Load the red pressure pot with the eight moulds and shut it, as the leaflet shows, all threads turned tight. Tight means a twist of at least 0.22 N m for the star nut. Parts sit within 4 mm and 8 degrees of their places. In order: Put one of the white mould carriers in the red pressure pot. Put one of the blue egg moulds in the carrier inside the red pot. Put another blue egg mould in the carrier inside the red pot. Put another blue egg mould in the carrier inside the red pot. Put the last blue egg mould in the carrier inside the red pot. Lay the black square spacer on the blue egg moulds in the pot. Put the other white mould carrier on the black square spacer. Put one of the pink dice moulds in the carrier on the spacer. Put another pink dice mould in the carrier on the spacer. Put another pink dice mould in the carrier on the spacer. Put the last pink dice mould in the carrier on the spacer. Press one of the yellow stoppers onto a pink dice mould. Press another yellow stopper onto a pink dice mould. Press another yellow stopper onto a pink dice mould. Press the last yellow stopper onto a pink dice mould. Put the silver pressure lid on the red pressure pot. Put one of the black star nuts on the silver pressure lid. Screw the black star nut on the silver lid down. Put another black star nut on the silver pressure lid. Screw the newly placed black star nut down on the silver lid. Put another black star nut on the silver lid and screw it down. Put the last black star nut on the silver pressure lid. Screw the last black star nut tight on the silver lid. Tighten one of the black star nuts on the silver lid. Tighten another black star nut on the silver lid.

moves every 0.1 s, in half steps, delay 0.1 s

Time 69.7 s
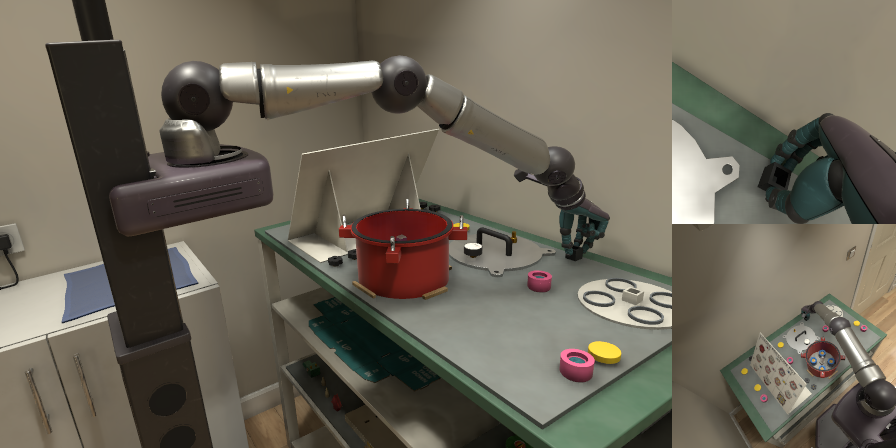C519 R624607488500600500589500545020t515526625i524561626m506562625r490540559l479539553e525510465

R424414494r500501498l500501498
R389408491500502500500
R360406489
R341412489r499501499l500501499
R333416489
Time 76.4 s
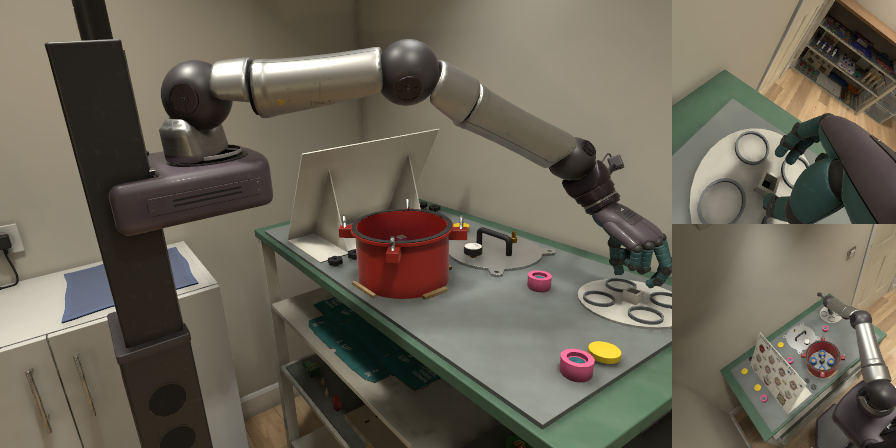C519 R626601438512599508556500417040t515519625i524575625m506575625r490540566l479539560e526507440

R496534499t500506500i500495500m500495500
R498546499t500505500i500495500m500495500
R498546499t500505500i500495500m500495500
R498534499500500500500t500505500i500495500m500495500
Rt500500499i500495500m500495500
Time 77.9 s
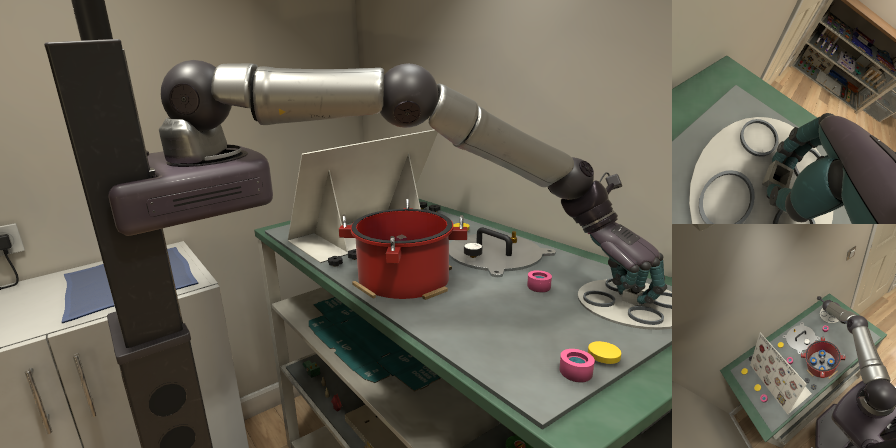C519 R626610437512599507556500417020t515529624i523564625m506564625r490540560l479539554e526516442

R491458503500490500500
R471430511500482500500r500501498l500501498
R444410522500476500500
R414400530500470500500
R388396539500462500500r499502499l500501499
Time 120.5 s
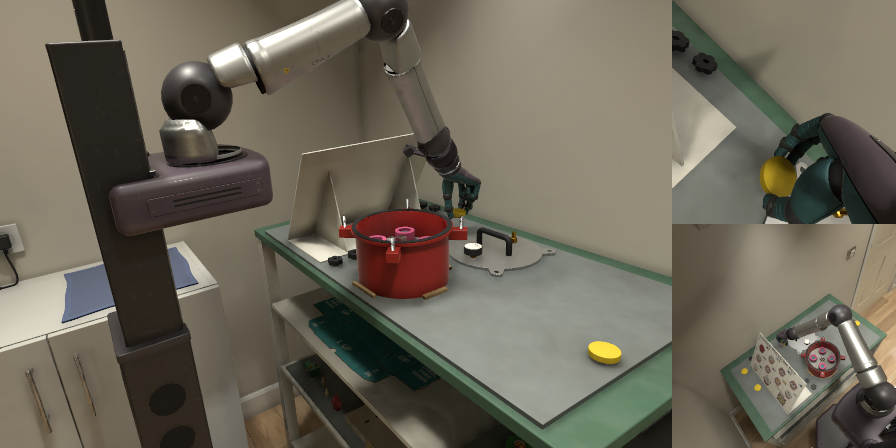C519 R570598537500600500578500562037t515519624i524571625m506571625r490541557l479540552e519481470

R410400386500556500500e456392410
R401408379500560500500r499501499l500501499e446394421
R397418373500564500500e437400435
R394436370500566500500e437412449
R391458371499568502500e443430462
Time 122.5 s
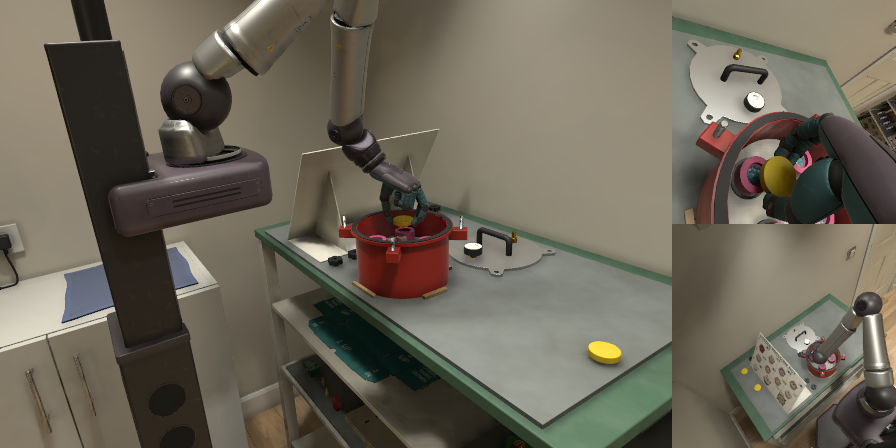C519 R530586492500600500597500475037t515519624i524571625m506571625r490542556l478542551e510459450

R503528516
hold
hold
hold
hold
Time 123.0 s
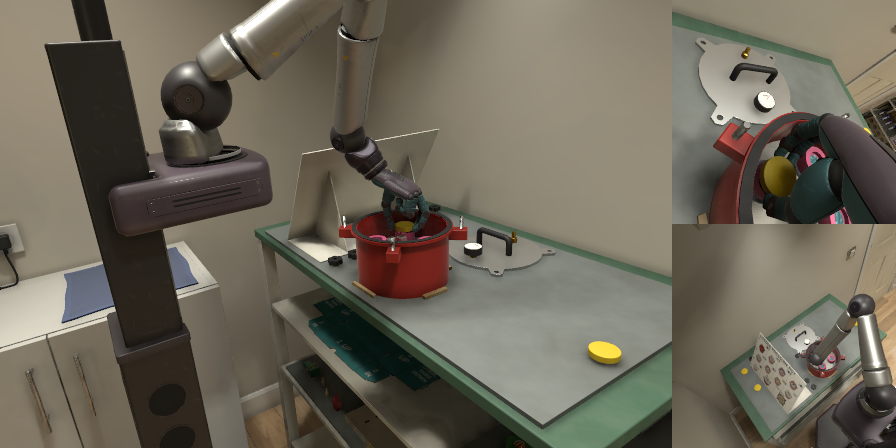C519 R531590495500600500597500475037t515519624i524571625m506571625r490542556l478542551e513464454

R499504497t501519496i499491499m500492498r500501500
R499508497t503533490i499484496m500485495r500501501l501500501
R499516497t505546481i498477493m500478491
R499522497
R499526497t505546480i496476492m499477491r500500499l500500499
R499530497
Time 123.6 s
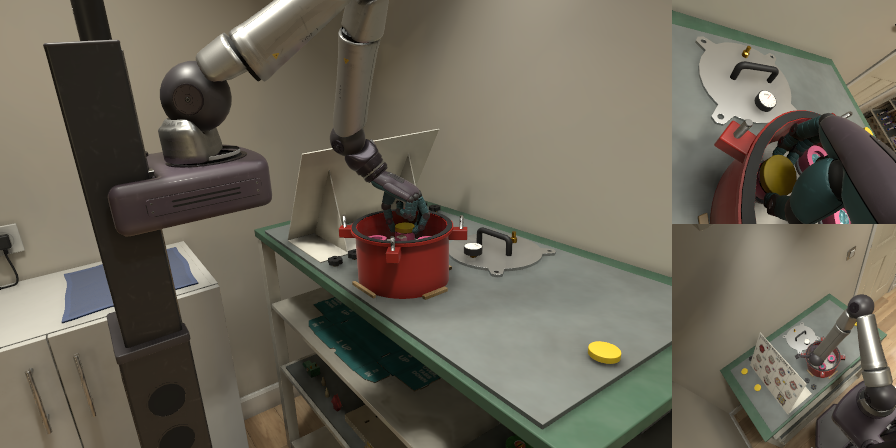C519 R531592495501600500597499475035t514521624i526570625m507571625r490543557l478542552e514466454

R499528497m499477490
hold
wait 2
R497514497t504536488i497482495m499483494
R496506499501498503500t501513498i499494499m499494499e504506493
R496500499t500499500i500501500m500501500e501502492
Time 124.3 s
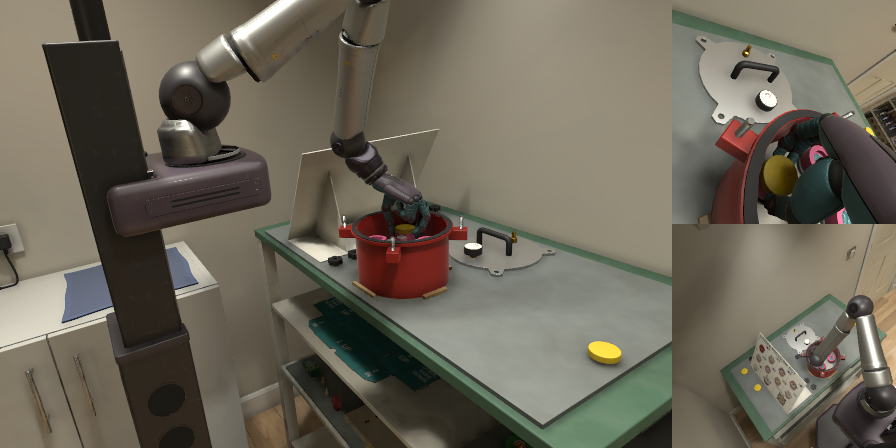C519 R531593495501600500597499475035t514520624i525570625m507570624r490542556l478542551e515466454

R496496499t500497500i500503500m500503500e499496491
R497496497t500496500i500505500m501505500e499498496
R496490499t501489500i499513500m500514501r500499502l500498504e496494499
R495472503t501491500r500498506l500499503e486478497
R491448508500498500500t501496500i499506500m500506500r500500505l501498506e472456497
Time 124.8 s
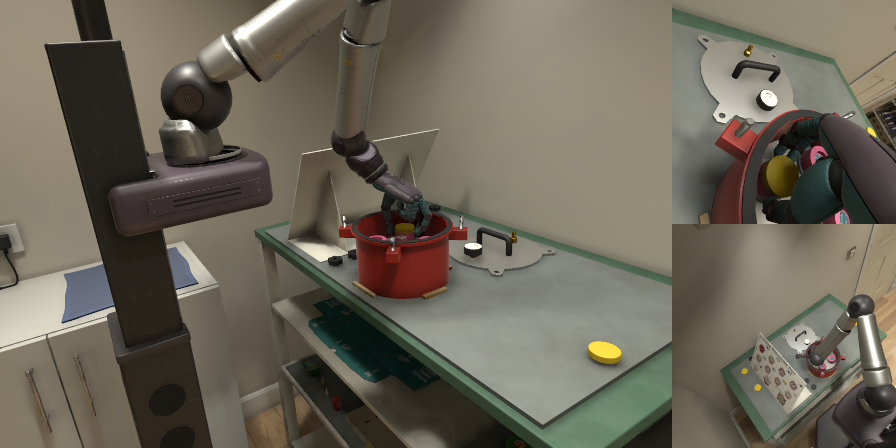C519 R531592495500600500597500475049t514513624i525577625m507577625r490542557l478541552e515466453

R488418523500496500500i499501500r500499503l501500503e453432497
R482392540500494500500m500499500r500500502l500500503e437414500
R475370561500494500500t500501500r500500502l500500502e420406505
R470358577500494500500r500500502e413406507
R467354592500492500500r500500502e413416509
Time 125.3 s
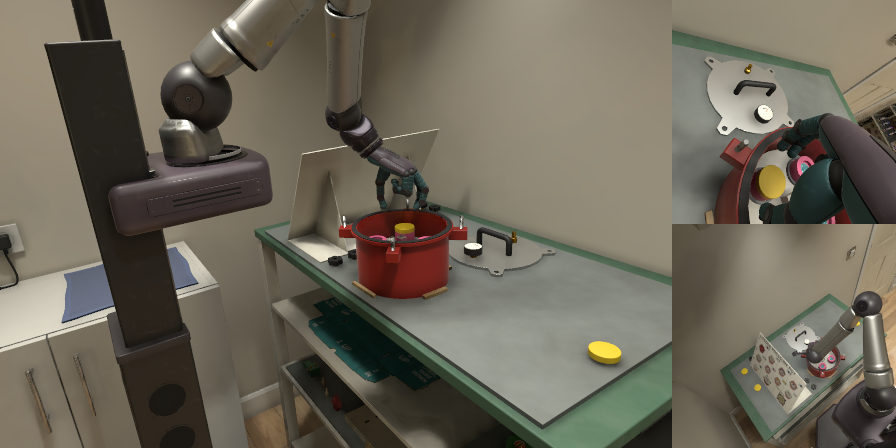C519 R529576500500600500597500478059t515509624i524584625m507584625r490541563l478540558e505453453

R466356602500490500500r500500502l500500501e422432512
R465364613500490500500r500500502
R461374622500488500500r500499501
R459396630499488502500l501499501
R456420637499488502500
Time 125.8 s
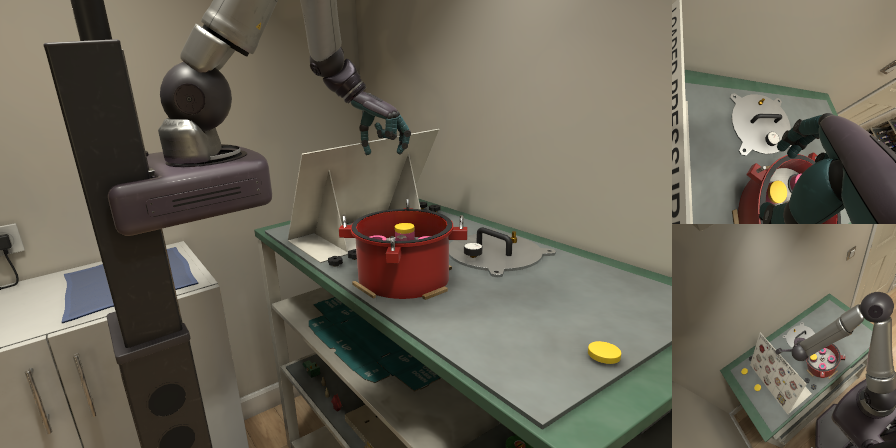C519 R522546524501600500599499484059t515510624i524584625m507584625r490540566l478540559e489439458

R456454639500488500500
R455488641502488501500
R459528636502488501500
R461564630502488501500
R466598621500490500500
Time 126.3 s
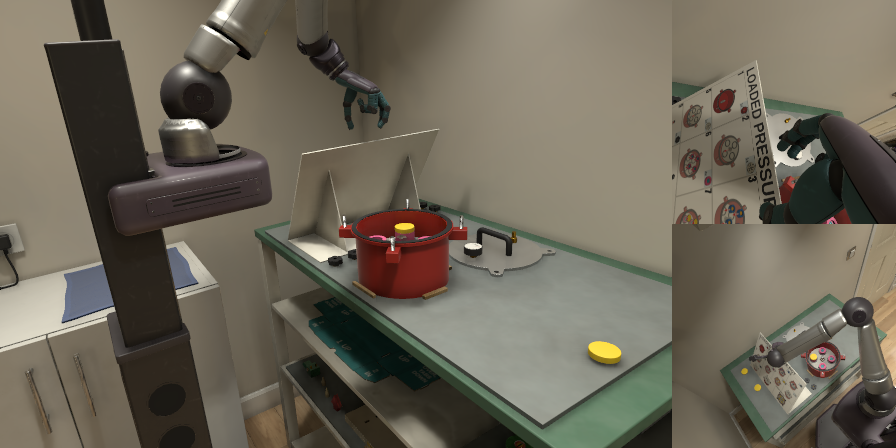C519 R514540549500600500600500492059t515510624i524584625m507584625r490540566l479539560e493444472

R469622612501490498500
R472640602501490498500
R475650593503490499500e515622614
R480656586503492499500
R482658578502492501500
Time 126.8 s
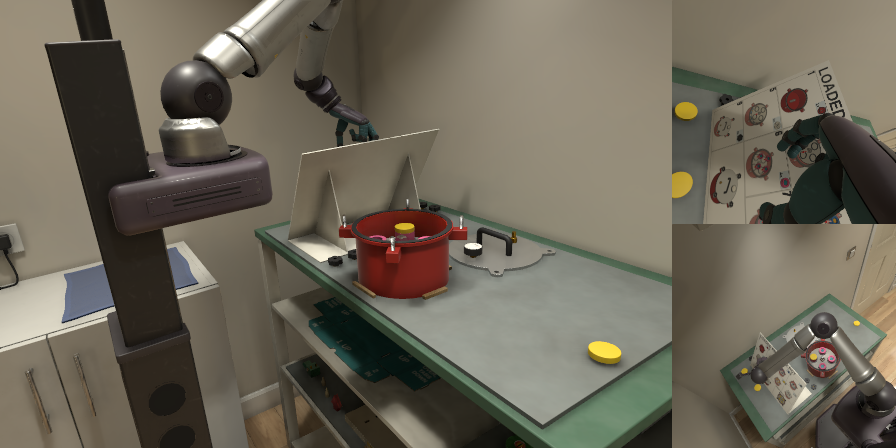C519 R508566574500600499600500500059t515510624i524584625m507584625r490540566l479539560e498469501

R484658573
R484652566503494499500
R487636559503494499500
R489612547
R494572530
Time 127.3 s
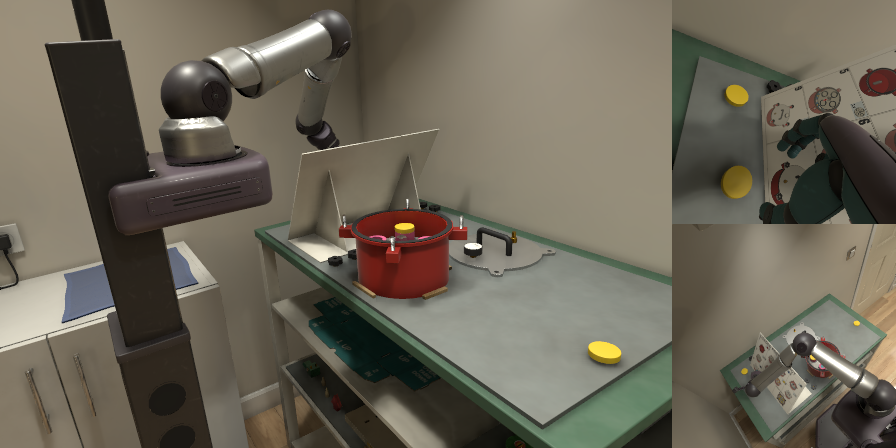C519 R505594588500600499600500503059t515510624i524584625m507584625r490540566l479539560e495489515

R496538513
hold
hold
hold
hold
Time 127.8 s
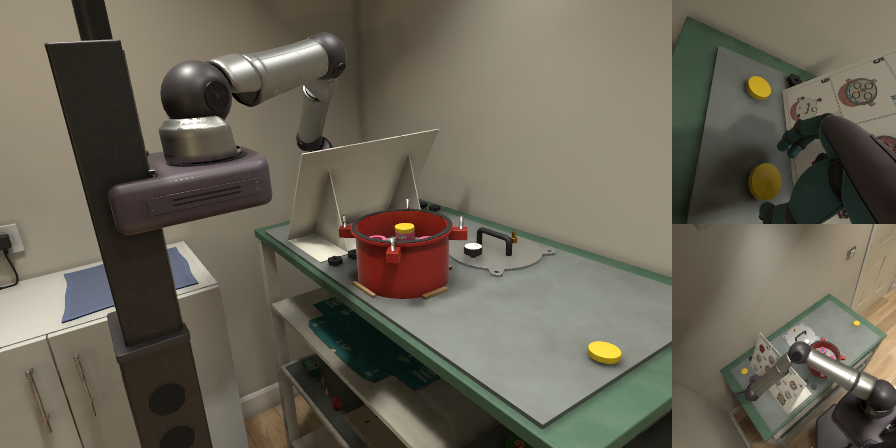C519 R504603592500600500600500504059t515510624i524584625m507584625r490540566l479539560e493497519

R501514496t500505500i500495500m500495500
R503528497
R504544495t500505500i500495500m500495500
R501546496t500504500i500495500m500495500
R499536496t500504500i500495500m500495500
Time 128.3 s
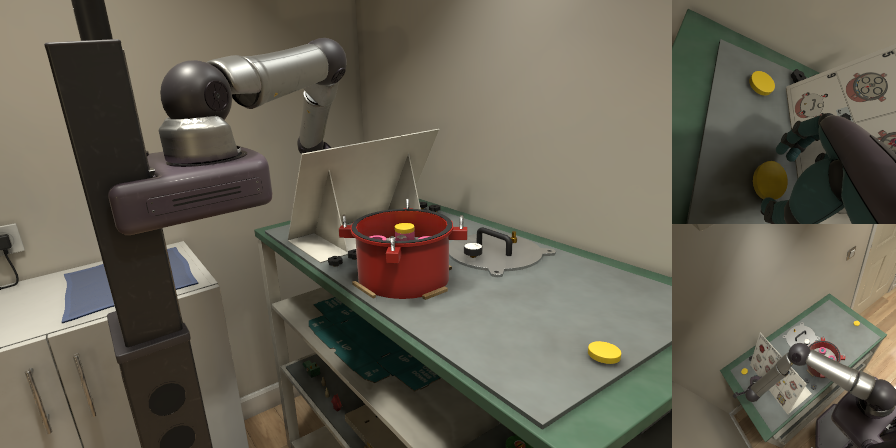C519 R505608592500600500600500504048t515515624i524578625m507578625r490540566l479539560e492500520

R499522497t500504500i500495500m500495500
Rt500504500i500495500m500495500
Rt500504500i500495500m500495500
Rt500501500i500499500m500499500
Rt500506499i499498499m500498499l500501499
Rt501511498i499496499m500496498r500500497l500500497
Rt501513498i499494499m499494498l501500497
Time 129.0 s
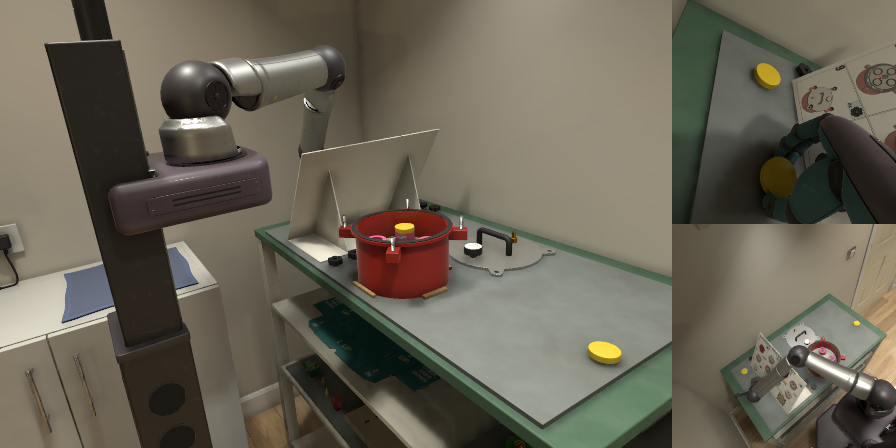C519 R505612592500600500600500504038t515519624i524572625m507572625r490540566l479539559e492504521

Rr500500497l501500497
Rt501513498i500493499m500493499r500500497l501501497
R500486494500498500500r500500497
R499464489500496500500r500500497l500500498
R501430477500492500500i499494499r500501497l500500498
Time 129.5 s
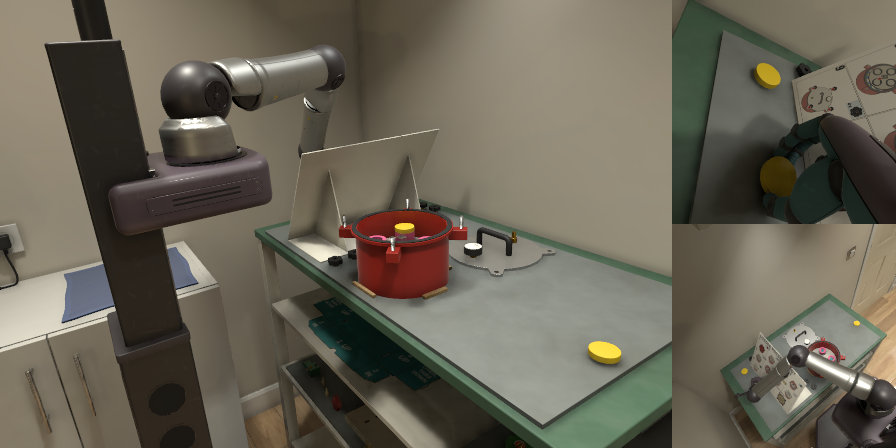C519 R504611592500600500600500505037t515519624i524571625m506572625r490540561l479540555e492503521

R501390460500488500500
R503360442500484500500
R503344429500480500500r500501498l500501498
R503338421500478500500e530360398
R503336415498476499500
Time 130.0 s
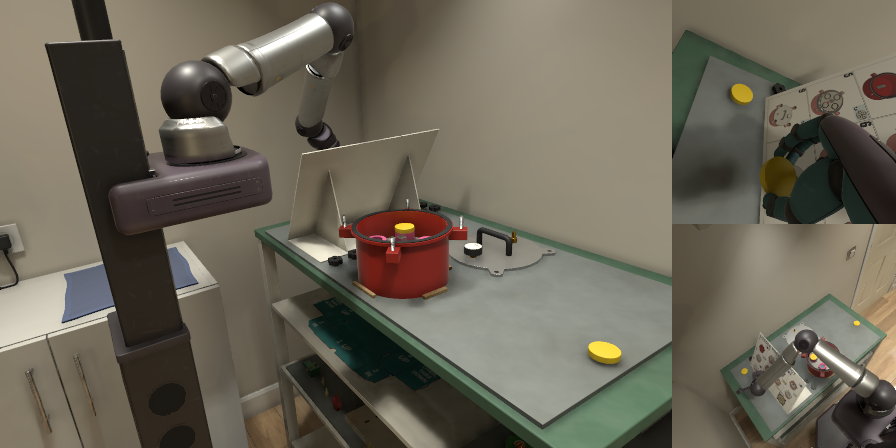C519 R505588583500600501599500514037t515519624i524571625m507572626r490541557l479540552e497484511

R505338409498474499500r499501499l500501499
R504340404498472499500
R506346399500470500500
R508352389499468502500
R511366377499466502500
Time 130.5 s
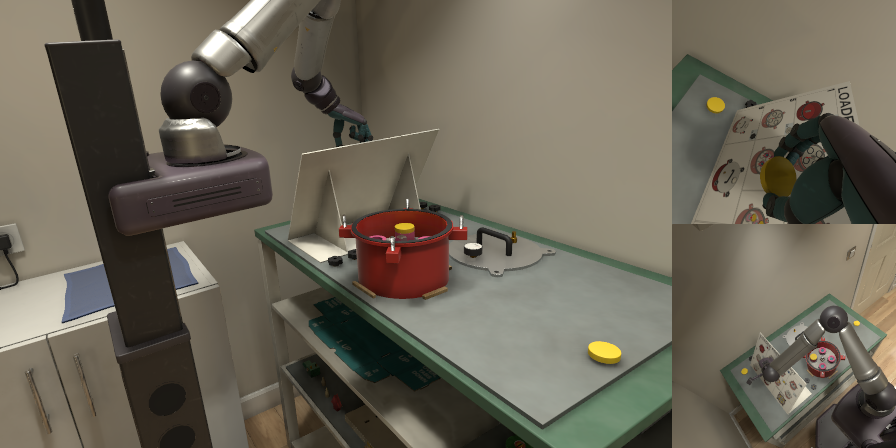C519 R506557565500600501595499532037t515519624i524571625m507572626r490542556l478542551e498456486

R514386363498466499500e432398319
R518418350498464499500
R523458341498464499500
R528502339500464500500
R528542339500466500500
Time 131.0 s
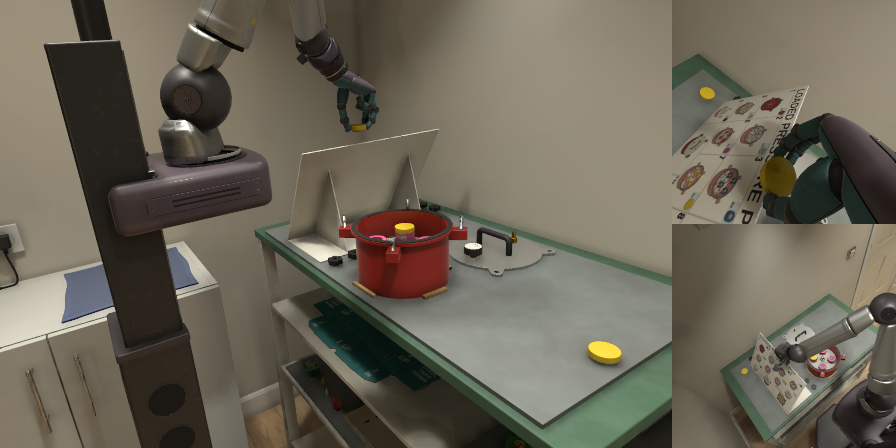C519 R510538537500600500584500554037t515519624i524571625m507572626r490542556l478542551e485436451

R528576345500468500500e482506401
R526600353499470502500e528538398
R521616361499470502500e568576379
R521624368499472502500e582610361
R518628375500474500500
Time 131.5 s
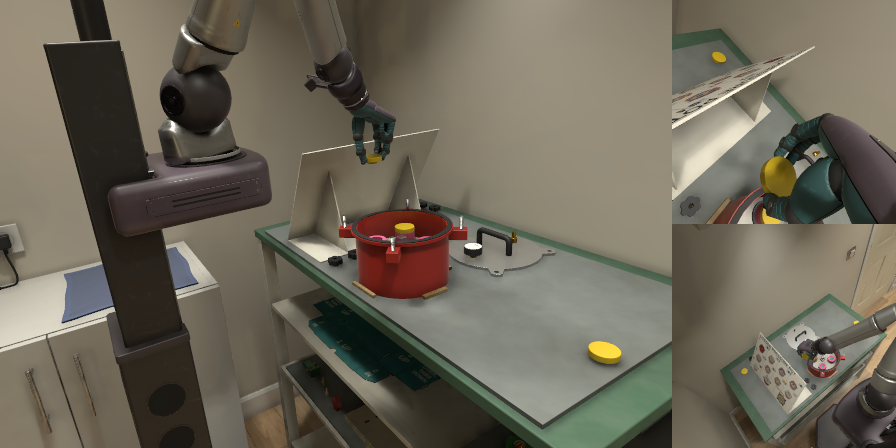C519 R516555508500600500570500571037t515519624i524571625m507572626r490542556l478542551e483438429

R518630384500478500500
R516624396500480500500
R513610411500484500500
R509582435501488498500
R502548463
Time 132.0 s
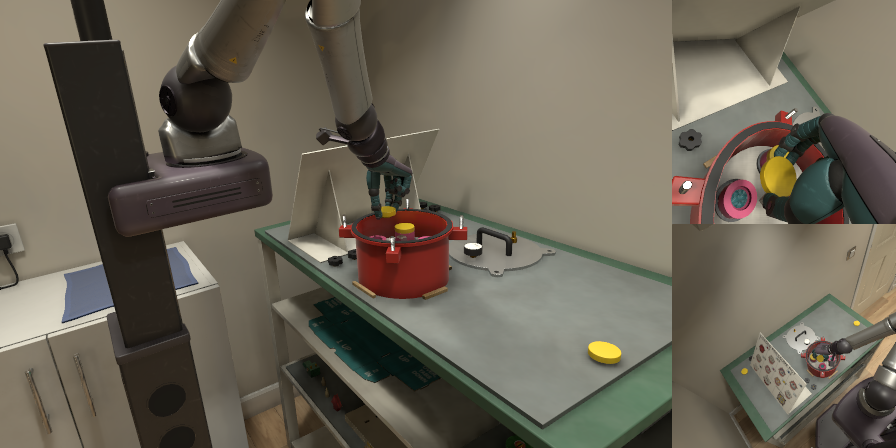C519 R520580486499600500559500581037t515519624i524571625m507572626r490542556l478542551e495463403

hold
R499506496498498499500
R498500499
hold
R498498499
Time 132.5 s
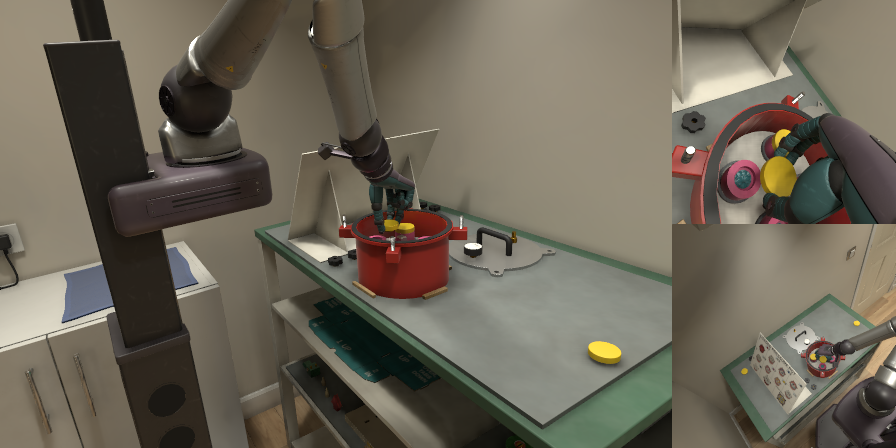C519 R520584483500600500557500582037t515519624i524571625m507572626r490542556l478542551e495469398

R494500500
R477510505e503532480
R458520511e508556469
R456530513e513572466
R467534510e515570473
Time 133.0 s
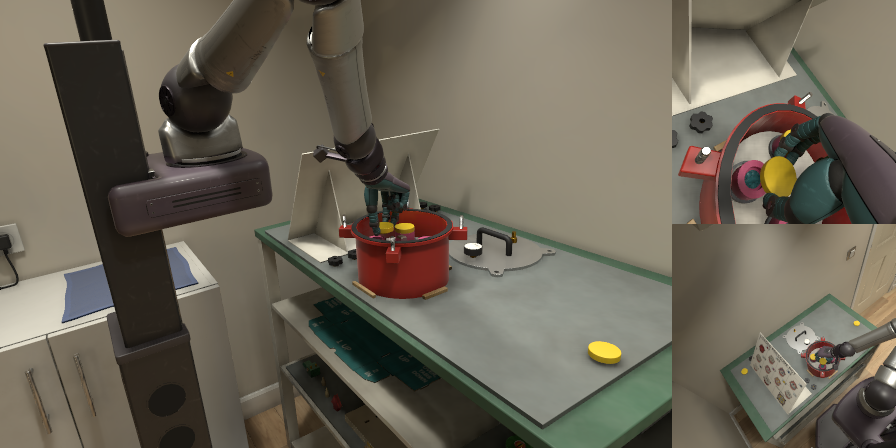C519 R517586484500600500557500582037t515519624i524571625m507572626r490542556l478542551e495472396

R482526504e511548485
R491516501e506526494
Re503508499
hold
hold
